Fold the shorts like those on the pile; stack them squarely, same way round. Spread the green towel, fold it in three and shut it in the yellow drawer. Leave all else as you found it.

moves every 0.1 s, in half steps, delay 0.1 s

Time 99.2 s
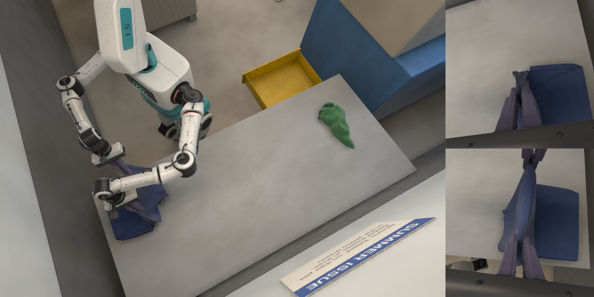C570 R384780325524592469409510460010e329728409 L403781282520596481409511459009e461721319

R508500506 L510500506 B505500500
R506500509 L508500508 B506500500
R509498512 L509498512 B508500500
R512498513 L512498513 B509500500
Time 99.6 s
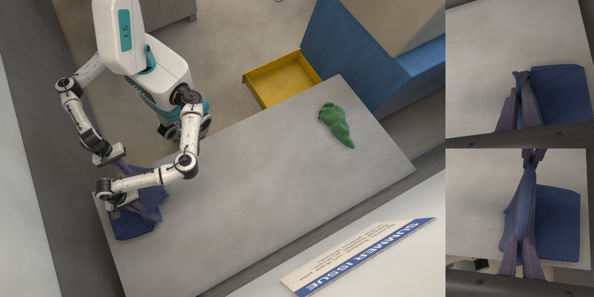C570 R385780325524592470409510459010e328728408 L404781282520596481409510459009e463722317

R512500515 L514500515 B510500500
R515500517 L515500517 B511500500
R515500519 L515500519 B512500500
R516500521 L518500520 B513500500
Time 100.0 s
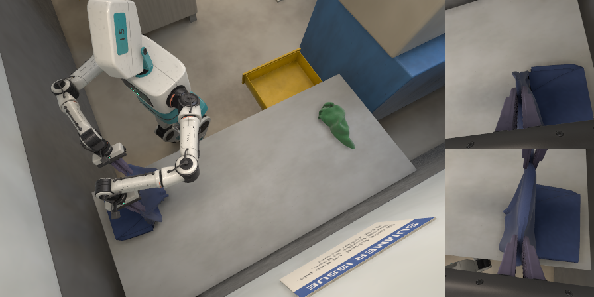C570 R385780325524592470409510459010e325728405 L404781282520596481409510459009e464722314

R518500522 L518500522 B514500500
R520498521 L518500522e519494503 B515500500
R521500523502498499500 L521500523 B516500500
R521500525 L521498525 B516500500
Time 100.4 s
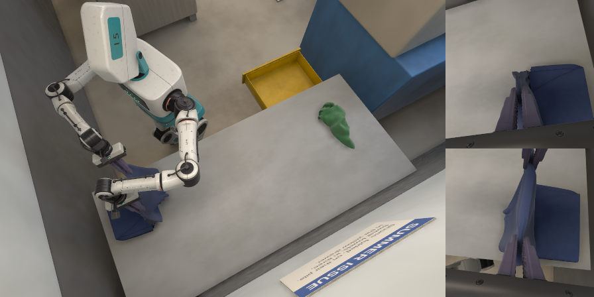C570 R385780325524592470409510459010e320727401 L404781282520596481409510459009e464722310

R521500525e495492505 L521498525 B516500500
R521498525e497488505 L521498525 B516500500
R521500525 L521500525 B517500500
R521500523 L521500523 B517500500
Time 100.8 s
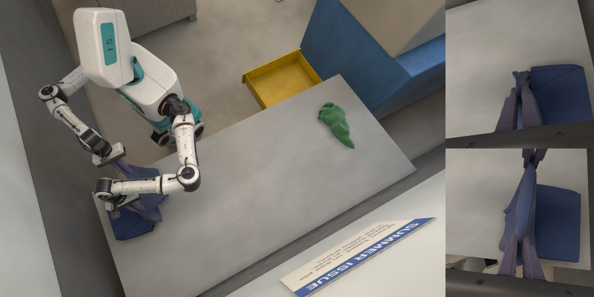C570 R385780325524592470410510459010e314726396 L404780283520596480409510459009e465722305

R521500523 L521500523 B517500500
R521498525 L521500525 B516500501
R521498523 L521500523 B515500501
R520500521 L520500521 B515500500
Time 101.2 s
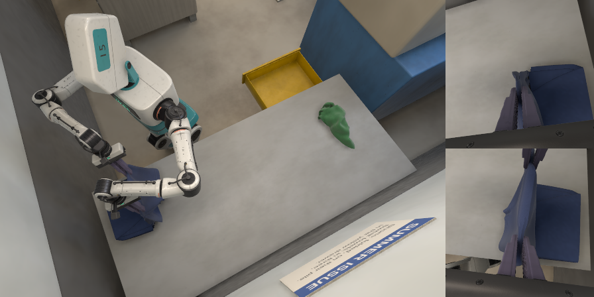C570 R385780325524592470410510458010e310725391 L404781282520596481409510459009e465723301

R520500521 L520498521 B514500499
R518500520 L518498520 B514500500
R516498521 L515500519 B513500500
R515500519 L515500517 B512500500
